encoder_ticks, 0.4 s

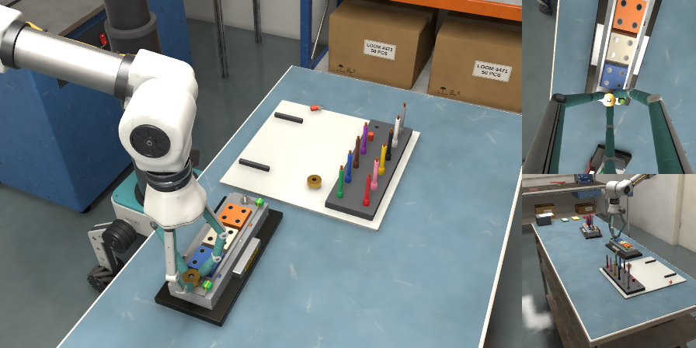R joints 42 68 -64 90 73 -71 34, 497 -526 67, 0 0 -100, 97 -24 0, 20, tips 0 -15 198, 15 6 199, -14 10 199. Torso joints 513. Base. Camera 868 -935 754, -37 64 -67, 89 46 -5
2528,2818,1326,3066,2874,1237,2440,20,0,-15,198,15,6,199,-14,10,199,513,0,0,2048

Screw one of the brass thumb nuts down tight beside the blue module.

2528,2818,1325,3065,2874,1236,2437,15,1,1,192,-14,5,188,5,-11,188,513,0,0,2048
